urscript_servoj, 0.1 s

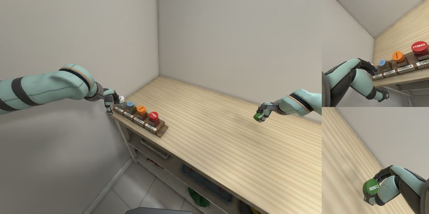R joints 105 90 -117 96 -124 47 -126, 557 -470 82, 1 -1 -100, 92 -39 1, 38, tips 13 14 104, 18 64 105, 3 65 105. L joints 81 82 -58 126 95 -91 94, 488 234 178, 0 0 -100, -100 0 0, 55, tips 13 -6 105, 18 -74 106, 4 -73 105. Torso joints 225. Base. Camera 159 5 494, 73 5 -68, 6 -100 -1
servoj([1.8354, 1.5682, -2.0437, 1.6690, -2.1581, 0.8131, -2.1980]) # right
rq_move(134) # right
set_thumb([0.013, 0.014, 0.104]) # right
set_index([0.018, 0.064, 0.105]) # right
set_middle([0.003, 0.065, 0.105]) # right
servoj([1.4185, 1.4390, -1.0169, 2.1972, 1.6580, -1.5818, 1.6348]) # left
rq_move(80) # left
set_thumb([0.013, -0.006, 0.105]) # left
set_index([0.018, -0.074, 0.106]) # left
set_middle([0.004, -0.073, 0.105]) # left
set_torso([0.225])
set_base([0.000, 0.000, 0.0000])

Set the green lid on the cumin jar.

servoj([1.8946, 1.5502, -2.0405, 1.7699, -2.1414, 0.8209, -2.2590]) # right
rq_move(181) # right
set_thumb([0.014, 0.034, 0.100]) # right
set_index([0.018, 0.051, 0.102]) # right
set_middle([0.004, 0.057, 0.103]) # right
servoj([1.4168, 1.4389, -1.0172, 2.1974, 1.6558, -1.5804, 1.6349]) # left
rq_move(82) # left
set_thumb([0.014, -0.005, 0.105]) # left
set_base([0.000, 0.000, -0.0001])
